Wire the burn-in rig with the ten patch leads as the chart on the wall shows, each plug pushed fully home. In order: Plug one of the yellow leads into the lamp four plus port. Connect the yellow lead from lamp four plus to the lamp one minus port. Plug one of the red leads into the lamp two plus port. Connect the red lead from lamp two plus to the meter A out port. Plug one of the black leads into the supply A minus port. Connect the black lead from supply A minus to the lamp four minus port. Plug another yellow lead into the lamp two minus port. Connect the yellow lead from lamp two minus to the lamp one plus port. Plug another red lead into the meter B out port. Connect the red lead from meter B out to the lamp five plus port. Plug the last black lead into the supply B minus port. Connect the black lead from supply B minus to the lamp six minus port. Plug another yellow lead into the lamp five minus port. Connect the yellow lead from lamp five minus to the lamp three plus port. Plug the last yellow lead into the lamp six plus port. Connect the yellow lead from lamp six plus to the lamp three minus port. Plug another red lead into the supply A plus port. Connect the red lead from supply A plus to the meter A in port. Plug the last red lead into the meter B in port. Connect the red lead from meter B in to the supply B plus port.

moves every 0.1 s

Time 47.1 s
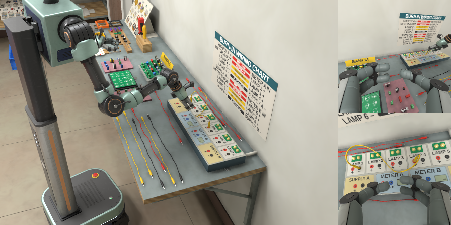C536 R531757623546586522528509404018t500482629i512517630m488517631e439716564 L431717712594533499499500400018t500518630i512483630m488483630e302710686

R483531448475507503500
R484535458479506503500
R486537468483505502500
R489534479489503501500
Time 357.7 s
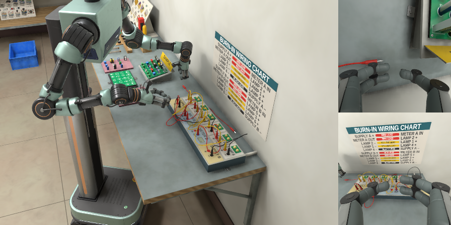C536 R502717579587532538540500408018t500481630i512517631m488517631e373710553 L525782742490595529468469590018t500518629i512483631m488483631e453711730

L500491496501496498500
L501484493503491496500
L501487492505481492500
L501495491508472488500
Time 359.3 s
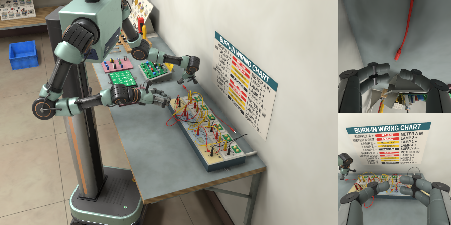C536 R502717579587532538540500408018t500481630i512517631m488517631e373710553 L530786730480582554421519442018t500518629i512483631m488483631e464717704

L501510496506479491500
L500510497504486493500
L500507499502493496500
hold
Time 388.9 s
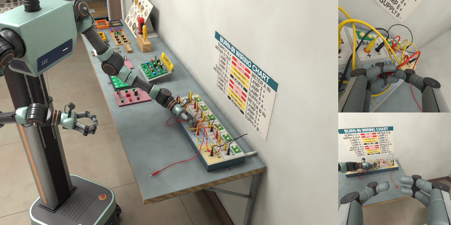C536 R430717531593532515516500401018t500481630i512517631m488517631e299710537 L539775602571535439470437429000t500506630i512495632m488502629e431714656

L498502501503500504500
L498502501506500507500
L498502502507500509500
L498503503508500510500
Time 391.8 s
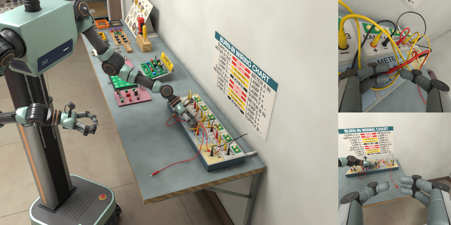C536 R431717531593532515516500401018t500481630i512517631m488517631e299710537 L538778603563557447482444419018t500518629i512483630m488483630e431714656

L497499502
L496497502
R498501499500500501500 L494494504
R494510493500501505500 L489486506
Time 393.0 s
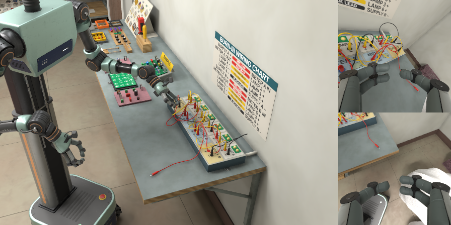C536 R414748507554584497495500400018t500481630i512517631m488517631e304708519 L510746606563551441464452420018t500518629i512483630m488483630e404719678

R476539463497510533500 L454460493504514486500
R476538463498510533500 L453463492504514485500
R475538461498510534500 L451465491505515485500
R474535460497510535500 L449468490505516484500
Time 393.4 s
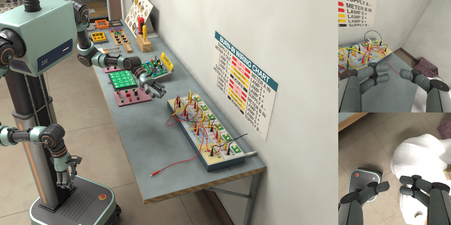C536 R403765491509599490482492402018t500481630i512517631m488517631e323716521 L491730602560543432440468427018t500518629i512483630m488483630e391717687

R475534460497510536500 L449471490505517483500
R478529465498509533500 L455477491505516485500
R480524468498508530500 L460481493504515486500
R482519472497507525500 L465486494504513488500
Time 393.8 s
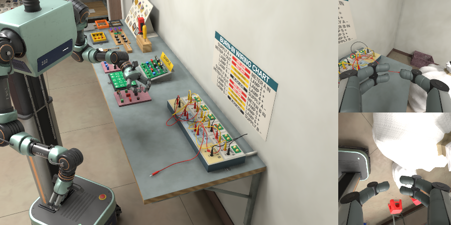C536 R393776477466594490476481405018t500481630i512517631m488517631e345718519 L474721599554536424422486439018t500518629i512483630m488483630e380713693

R484516475498506521500 L467490494504512489500
R488511482499503514500 L476493495502509491500
R494505491499501507500 L488496498
hold
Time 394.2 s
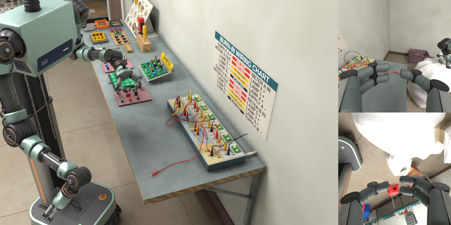C536 R387782467442581492475473407018t500481630i512517631m488517631e357715515 L462717596547532418413501450018t500518629i512483630m488483630e373711694

hold
hold
hold
hold
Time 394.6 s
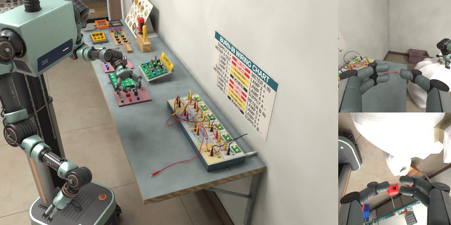C536 R387782468442581492475472407018t500481630i512517631m488517631e357715516 L462717596547532418413500451018t500518629i512483630m488483630e374710694

L499500501
hold
R499499501 L499500501
hold
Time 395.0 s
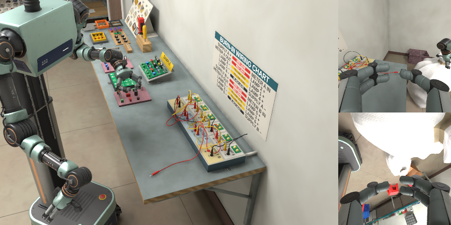C536 R387782468442581492475473407018t500481630i512517631m488517631e357715516 L462717596547532418413500451018t500518629i512483630m488483630e374710694

hold
B500500501
B503504508
B508512521
B513522535
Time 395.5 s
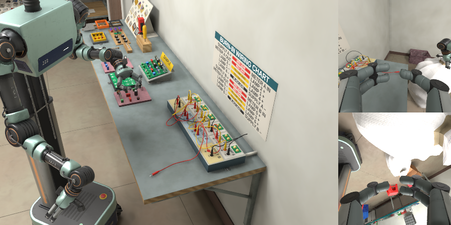C536 R392782469442581490477473406018t500481630i512517631m488517631e361715517 L463716600549532419414501448018t500518629i512483630m488483630e373711696

B518530549
B521536560
B524542570
B525546576
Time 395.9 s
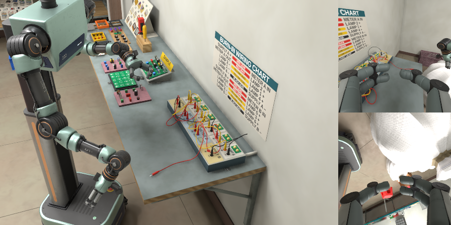C536 R428782488444581481493473404018t500481630i512517631m488517631e390715530 L478717629562532428424500435018t500518629i512483630m488483630e372710708

B526546577
B525544575
B523540568
B520536560
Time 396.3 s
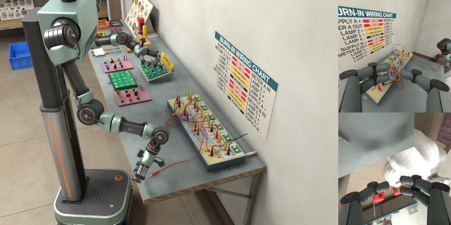C536 R470782521450581469514472405018t500481630i512517631m488517631e423715553 L488717669576532443440500420018t500518629i512483630m488483630e367710723

B516528548
L497498497501500500500 B512521536
B507512520
hold
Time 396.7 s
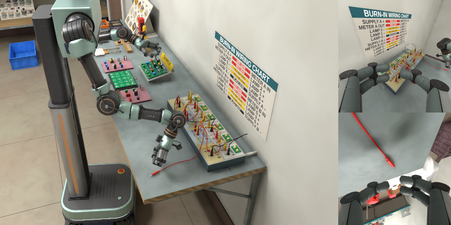C536 R487781541453581463524472407018t500481630i512517631m488517631e437715567 L489717690581532452449500414018t500518629i512483630m488483630e364710730

hold
hold
hold
hold
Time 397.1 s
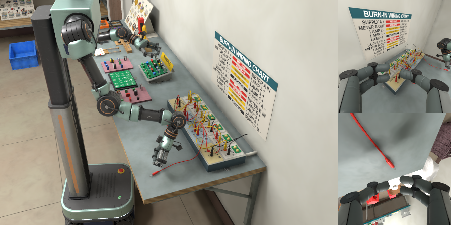C536 R487782539454581464524473407018t500481630i512517631m488517631e437715567 L489717688581533452449501414018t500518629i512483630m488483630e364711730

hold
hold
hold
hold
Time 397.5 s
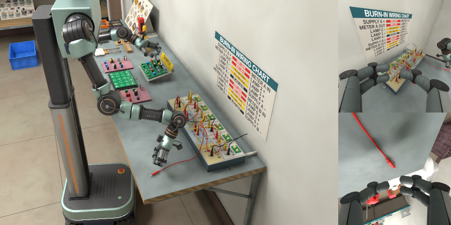C536 R487782540454581464524472407018t500481630i512517631m488517631e438715567 L489717689581533452449500414018t500518629i512483630m488483630e364711730

hold
R501488500
R503481499500500498500
R509495496501500493500
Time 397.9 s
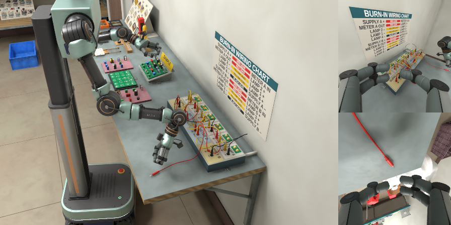C536 R488778540455581464524472407018t500481630i512517631m488517631e437715566 L489717689581533452449500414018t500518629i512483630m488483630e364711730

R511517494501500490500
R507528496500500495500
R500528500500500501500
R493518504499500506500
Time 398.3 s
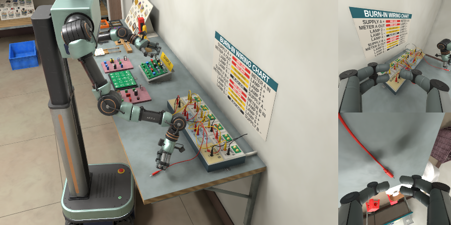C536 R491786538460585465522471407018t500481630i512517631m488517631e439714567 L489717689581533452449501414018t500518629i512483630m488483630e364711730

R489508505499499508500
R491502505
hold
hold
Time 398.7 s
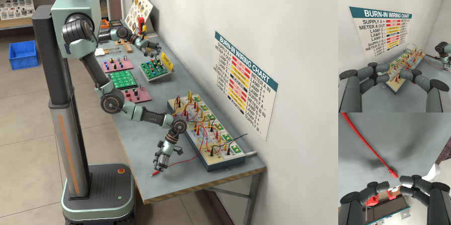C536 R488790540454581463525472407018t500481630i512517631m488517631e441714569 L489717689581533452449500414018t500518629i512483630m488483630e364711730

hold
R500507501
R501515502
R501516502
